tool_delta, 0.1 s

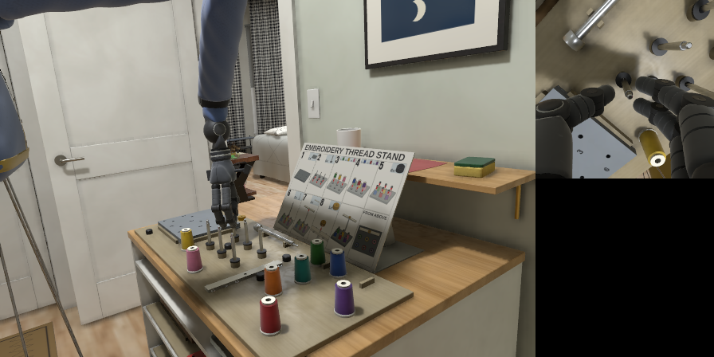R -138 343 1049, 6 99 -12, -21 -10 -97, 24, tips 0 -24 176, 15 22 178, -15 22 178. Camera 422, -2 21 98, 100 8 0

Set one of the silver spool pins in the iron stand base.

R498498518501500500500t500500500i500500500m500500500
